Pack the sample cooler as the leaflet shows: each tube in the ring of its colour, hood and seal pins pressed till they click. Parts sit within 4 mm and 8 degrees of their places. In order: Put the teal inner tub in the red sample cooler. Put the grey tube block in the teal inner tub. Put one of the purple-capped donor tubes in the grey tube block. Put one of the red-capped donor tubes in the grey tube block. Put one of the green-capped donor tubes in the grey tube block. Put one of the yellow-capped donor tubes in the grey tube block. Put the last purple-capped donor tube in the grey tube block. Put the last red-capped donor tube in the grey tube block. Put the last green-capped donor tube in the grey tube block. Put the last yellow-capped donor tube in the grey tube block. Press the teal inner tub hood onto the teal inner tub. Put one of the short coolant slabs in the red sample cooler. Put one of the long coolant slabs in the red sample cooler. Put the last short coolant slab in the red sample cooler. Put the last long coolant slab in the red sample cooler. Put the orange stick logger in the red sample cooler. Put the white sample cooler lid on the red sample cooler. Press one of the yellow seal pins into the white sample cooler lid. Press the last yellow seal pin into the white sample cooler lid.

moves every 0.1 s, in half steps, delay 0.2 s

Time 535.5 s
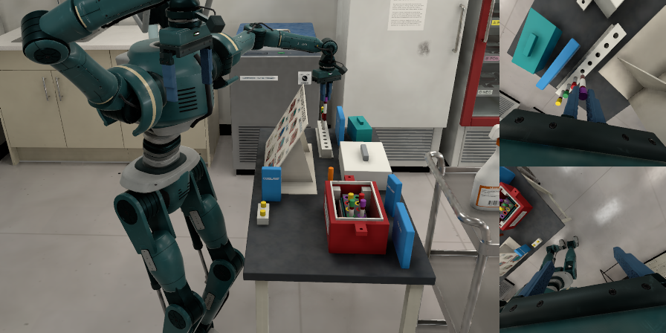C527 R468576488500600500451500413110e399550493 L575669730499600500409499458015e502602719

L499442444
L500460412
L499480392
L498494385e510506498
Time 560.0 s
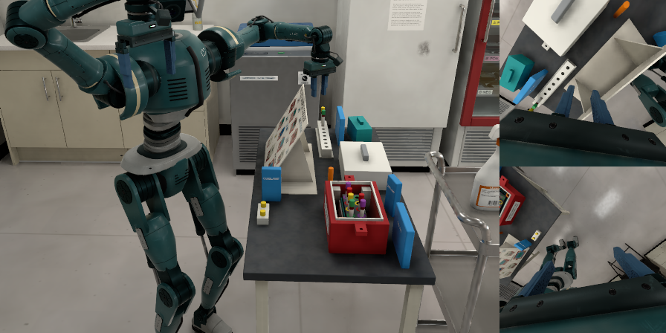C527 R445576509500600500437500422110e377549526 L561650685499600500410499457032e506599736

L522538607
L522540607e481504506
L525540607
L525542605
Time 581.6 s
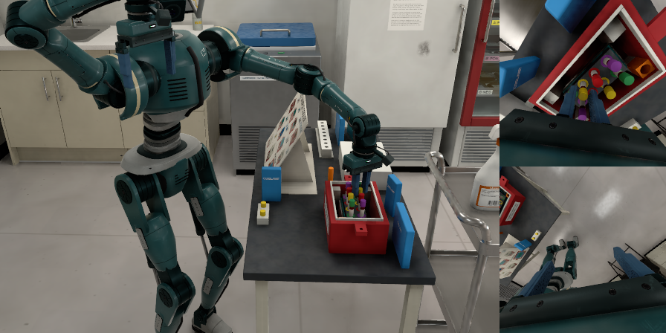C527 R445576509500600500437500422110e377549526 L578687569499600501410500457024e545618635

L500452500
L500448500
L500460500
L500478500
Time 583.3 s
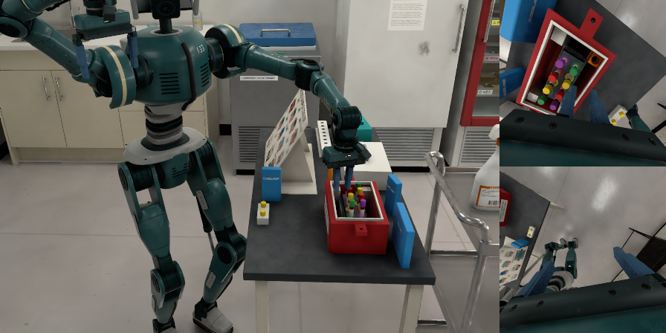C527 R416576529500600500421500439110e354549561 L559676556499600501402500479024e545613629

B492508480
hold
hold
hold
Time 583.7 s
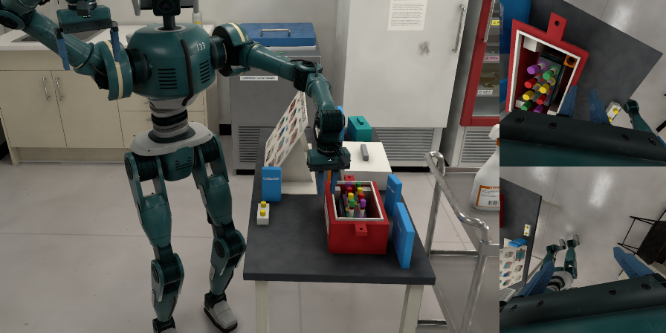C527 R404576541500600500414500449110e346549580 L549676551500600501400500491024e544613625

hold
hold
hold
hold
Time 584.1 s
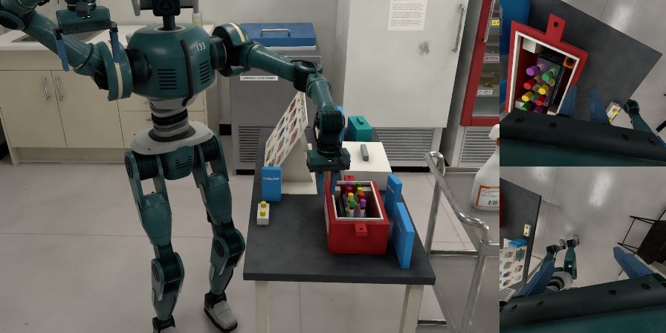C527 R404576540500600500414500449110e346549580 L549676551500600501400500491024e544613625

L501480503500500500518
L501460512
L505446538
L511452571
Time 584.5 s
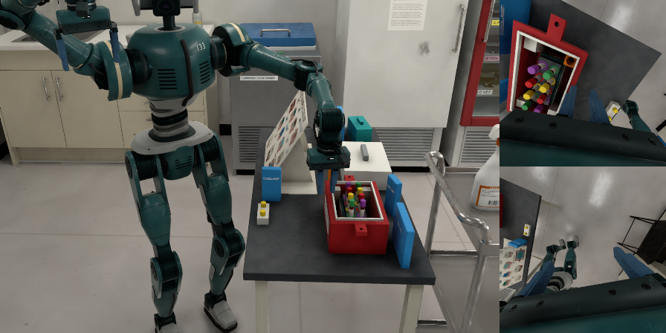C527 R404576540500600500414500449110e346549580 L549673551500600501400500491029e544612625

L517466594
L520486607
L520498611
L522502612
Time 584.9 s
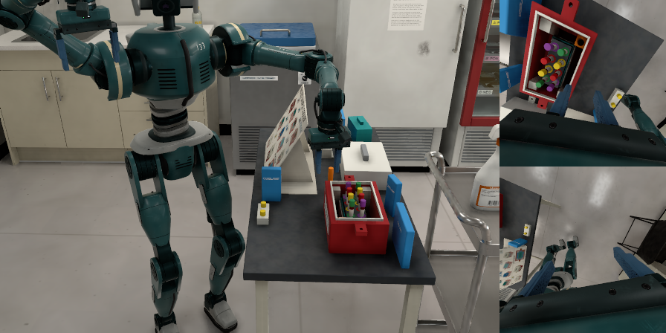C527 R404576541500600500414500449110e346549580 L552665566500600501400500491042e554608639

L522504612
L524504613
L526504612500502500500
L526504612
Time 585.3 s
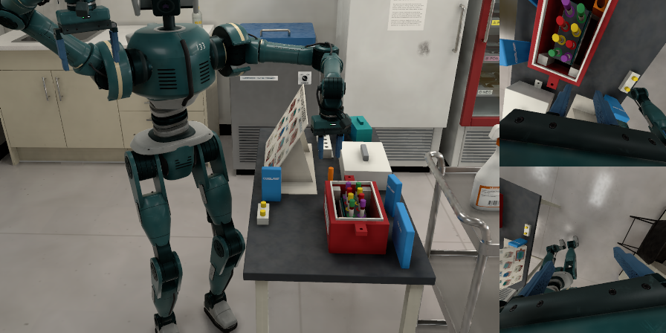C527 R404576541500600500414500449110e346549580 L557665589500600501400500491042e562608662

L528504613
L529504611
L530506609
L530510609
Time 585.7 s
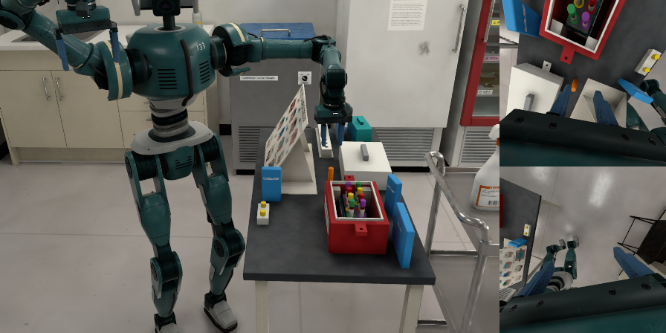C527 R404576541500600500414500449110e346549580 L563666613500600500400500492042e563607685

L533514608
L534514607
L534514607
L535514607
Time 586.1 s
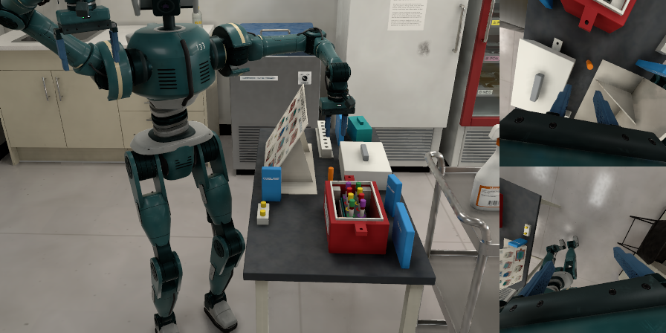C527 R404576541500600500414500449110e346549580 L570668635500600500400500492042e558605707

L535514607503502499500e453486570
L538514607e452490563
L539512605e455490553
L541514606500500500500e457490545
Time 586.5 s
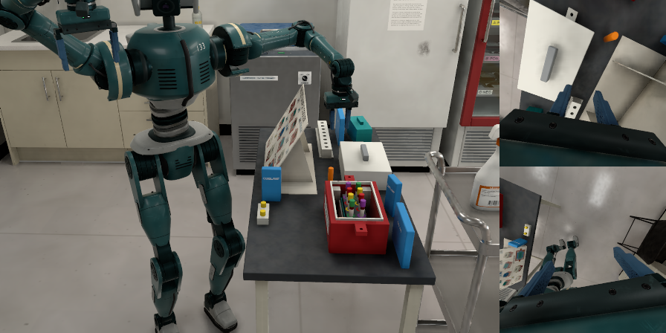C527 R404576541500600500414500449110e346550580 L577671657500600501400500493042e548601723

L542514604
L541514606
L542512604
L544514603
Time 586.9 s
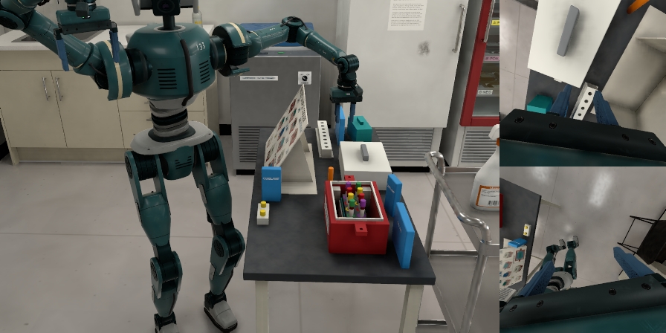C527 R404576541500600500414500449110e346549580 L586674679500600500400500493042e539599733

L544514603e485502512
L545514601e488510510
L547514602500502500500
L550514601
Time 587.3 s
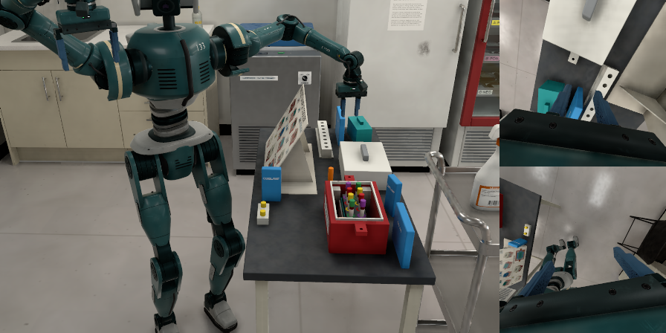C527 R404576541500600500414500449110e346549580 L595677701500600500400500493042e534598738

L549516599
L548522596
L545534588500500500500
L540544576
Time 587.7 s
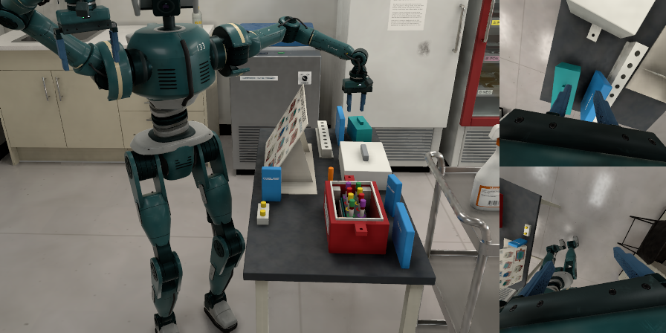C527 R404576541500600500414500449110e346550580 L606680722500600500400500493042e535600737

L528544550
L516538526
L507522508
hold
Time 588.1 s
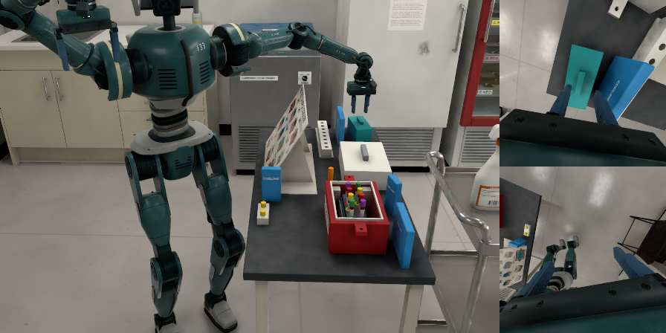C527 R404576541500600500414500449110e346550580 L613688735500600500400500493042e543604730

hold
hold
hold
L501518498500500500493
L504532497500502500500
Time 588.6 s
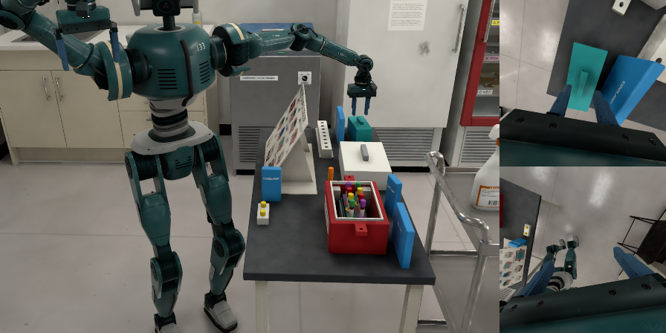C527 R404576541500600500414500449110e346550580 L613690736500600500400500493042e545605728

L506536496500502500493
L503532499500502500495e524504470
L500518500e517498480
hold
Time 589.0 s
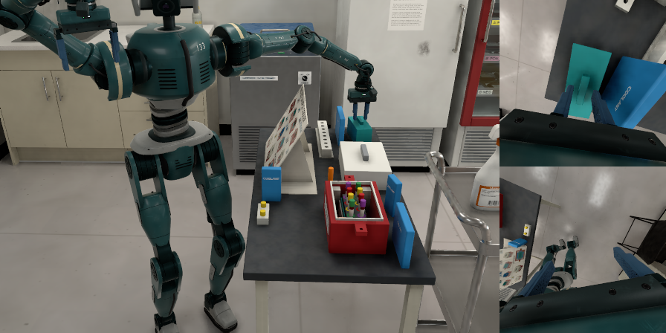C527 R404576541500600500414500449110e346549580 L614696735500600500400500494030e548606724

L502500501
hold
hold
hold
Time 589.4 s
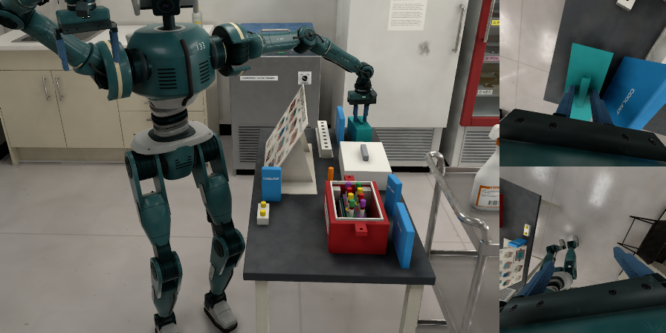C527 R404576541500600500414500449110e346549580 L614698736500600500400500495030e550606721

L498500499500500500470
hold
hold
hold
hold
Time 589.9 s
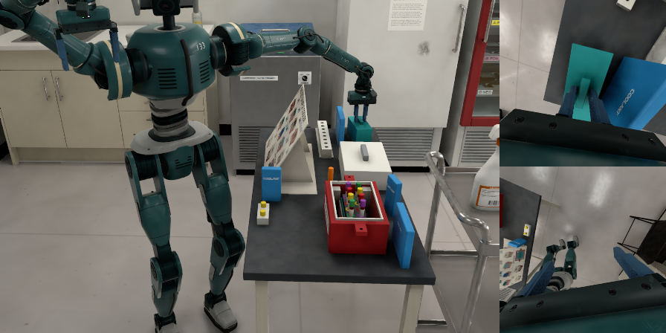C527 R404576541500600500414500449110e346549580 L614698735500600500400500495020e550606721

hold
L500498500
L501482498
Re502500501 L499460493e484482523
L497444470
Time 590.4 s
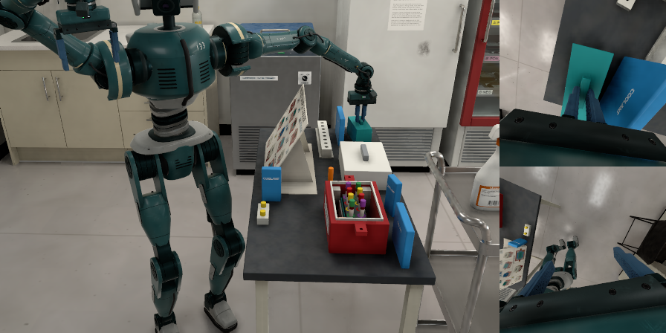C527 R404576541500600500414500449110e346549580 L614698735500600500400500495013e550606722

L498436441
L499434417
L498436407500500500500
L497440404
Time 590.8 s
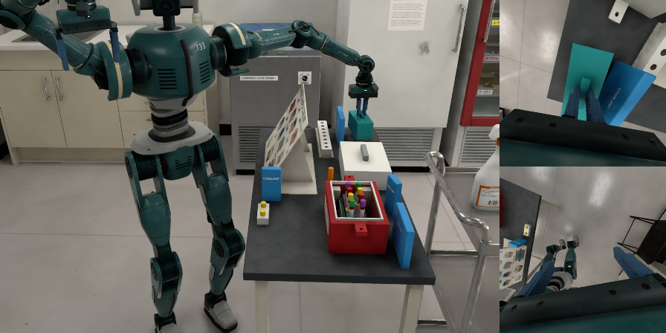C527 R404576541500600500414500449110e346549580 L614688729500600500400500495013e545601727

L495444403500502500500e496496503
L491452402e504502496
L491460394498502499500e510504489
L487468393500504500500
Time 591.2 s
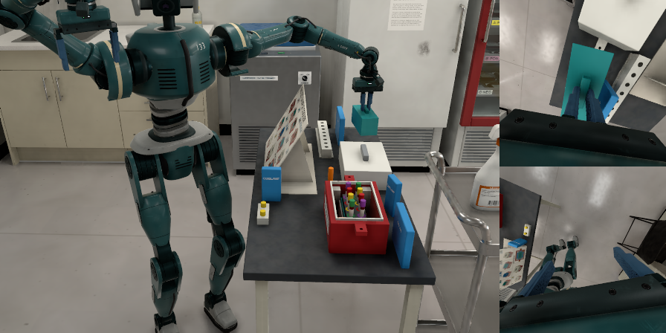C527 R404576541499600500414499449110e346549580 L612675710500600501400500495013e543598729

L488472391
L485478392499504502500
L483482391
L483484391498502499500
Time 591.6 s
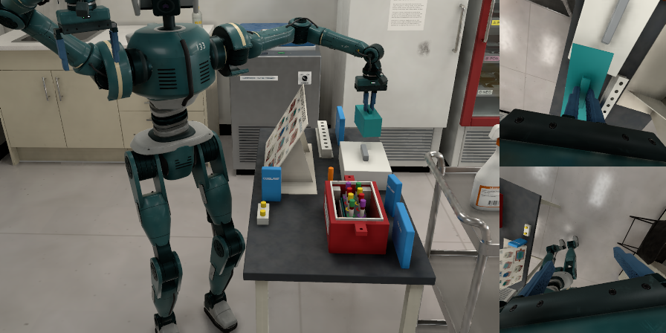C527 R404576541500600500414499449110e346549580 L610668688500600501400500497013e546599726

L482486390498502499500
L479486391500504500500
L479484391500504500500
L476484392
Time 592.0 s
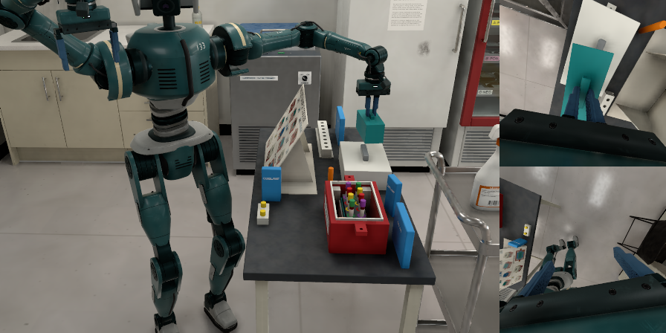C527 R404576541499600500414499449110e346549580 L606664665500600500400500499013e552602718

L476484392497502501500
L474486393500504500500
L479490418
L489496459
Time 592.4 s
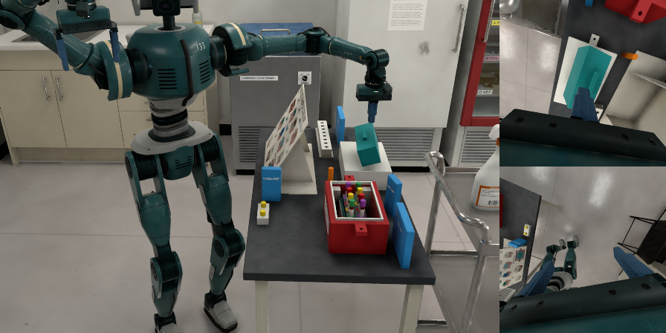C527 R404576541500600500414499449110e346549580 L601661642500600500400500501000e559605705

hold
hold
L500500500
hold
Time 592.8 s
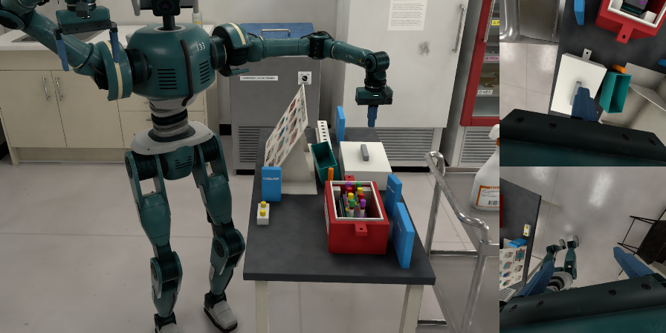C527 R404576541500600500414500449110e346549580 L598660631500600501400500502000e561606697

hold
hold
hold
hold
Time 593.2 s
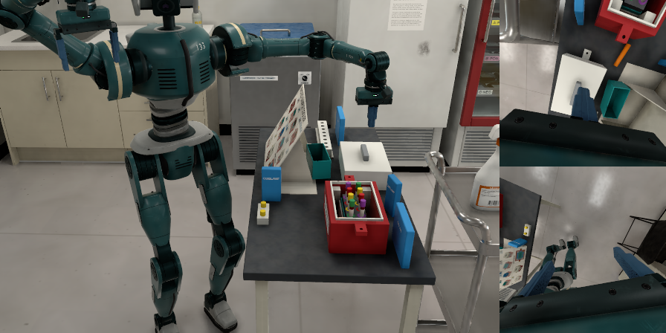C527 R404576541500600500414500449110e346549580 L598660631500600501400500503000e561606697

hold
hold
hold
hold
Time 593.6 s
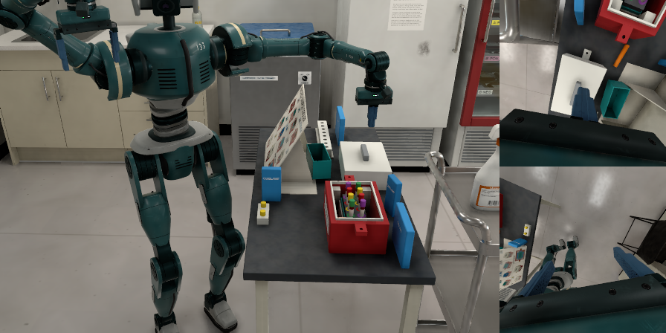C527 R404576541500600500414500449110e346549580 L598660631500600501400500503000e561606697

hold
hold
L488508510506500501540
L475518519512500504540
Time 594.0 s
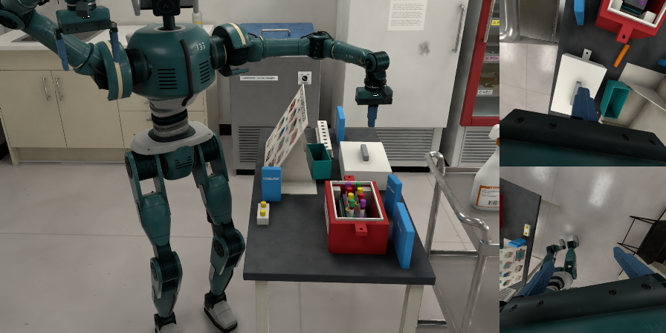C527 R404576541500600500414500449110e346549580 L598660631500600501400500503000e561606697

L456532529518500505540
L444540539523498507540
L436546546529498510540
L431548548529498510540
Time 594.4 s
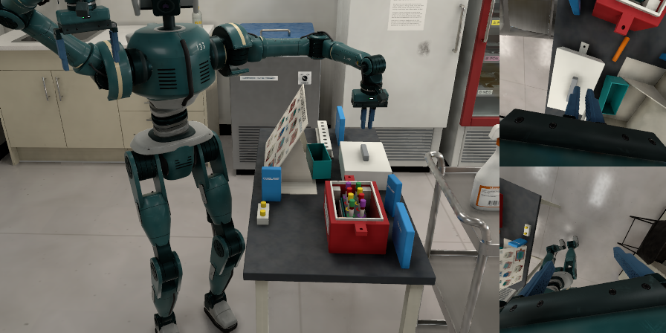C527 R404576541500600500414500449110e346549580 L593663635498600508400498502016e561607698

L429548547529498508540
L431546548529498508540
L442544540526498506540
L452542532521498506534
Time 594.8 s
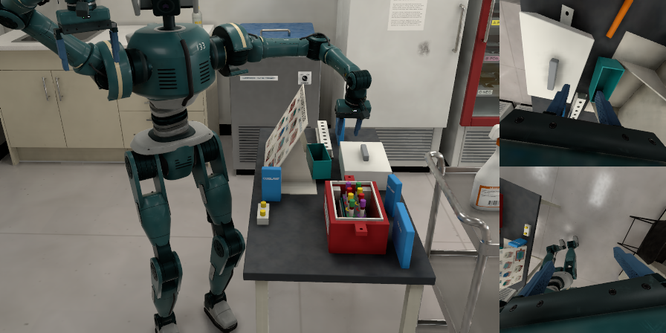C527 R404576541500600500414500449110e346549580 L579673645492596528400492500052e560608701

L462542521518498505500
L468542515515498501500
L474538512512500499500
L480530508509500500500
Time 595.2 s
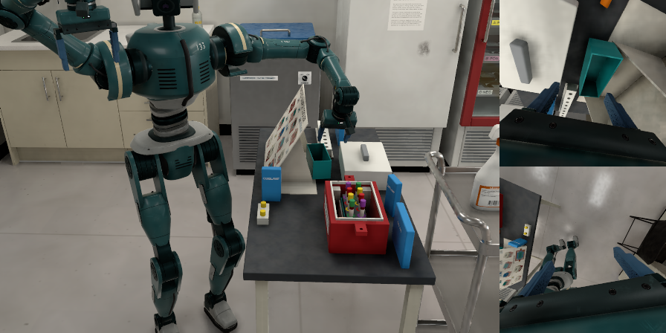C527 R404576541500600500414500449110e346549580 L569682652488589543401488497088e560611699

L489518504
hold
L500502500500500500500
L500500500
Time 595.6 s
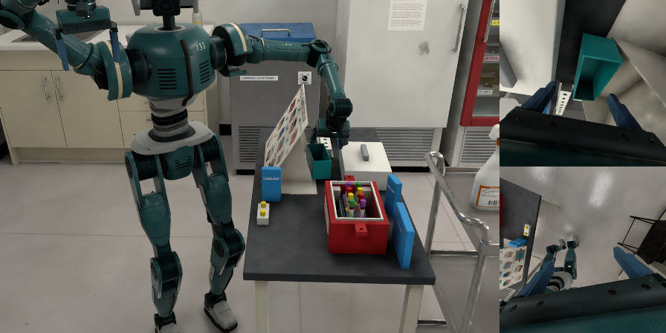C527 R404576541500600500414500449110e346549580 L564688654488586549401489496095e561613697

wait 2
L493508501
L485518504
L482524504
L487524503
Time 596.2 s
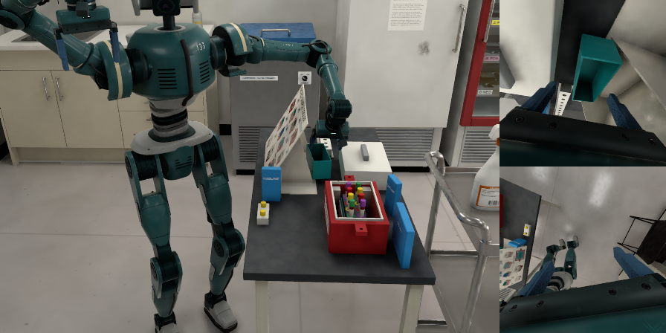C527 R404576541500600500414500449110e346549580 L563690654488586549401489496095e561614697

L493524501
L497524501
L497524501
L500524500
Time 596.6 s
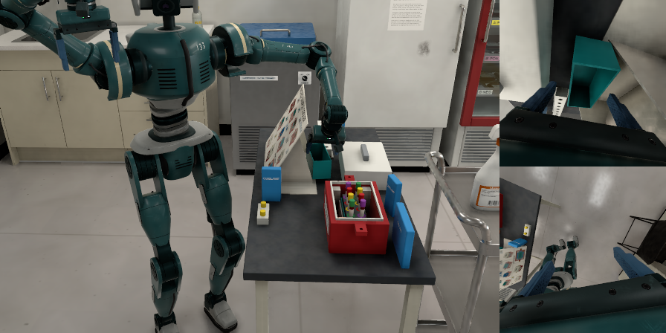C527 R404576541500600500414500449110e346549580 L561695655488586549401489496095e560615696

L500524500
L500522500
L500514500
hold
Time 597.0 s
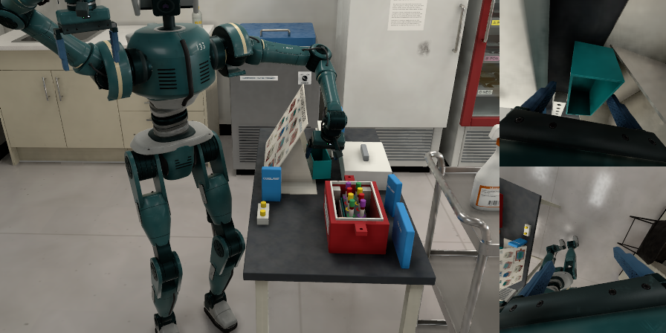C527 R404576541500600500414500449110e346549580 L561700655488586549401489496095e560617695

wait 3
L500500500500500500460
L500500500500500500460
L500500500500500500460
hold
hold
L500500500500500500460
L500500500500500500460
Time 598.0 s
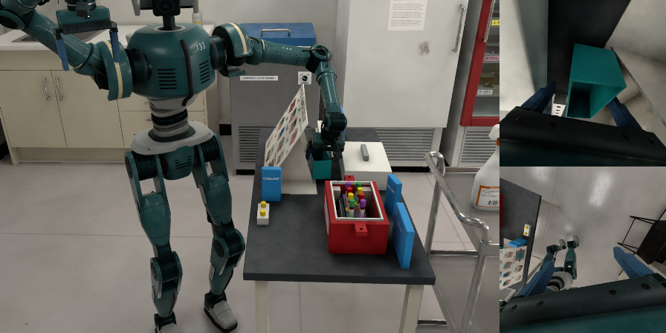C527 R404576541500600500414500449110e346549580 L561701655488586549401489496094e560618694

L500500500500500500460
L500500500500500500460
L500500500500500500490
L503490499500500500490
